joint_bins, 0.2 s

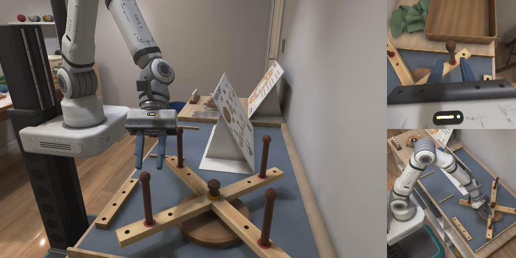R joints 28 23 122 -87 34 -52, 471 -361 203, 13 -70 -70, -98 -18 0, 34. Torso joints 522. Base. Camera 663 -793 480, -20 90 -39, 98 21 -1

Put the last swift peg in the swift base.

116 111 139 144 135 120 138 128 128 128 128
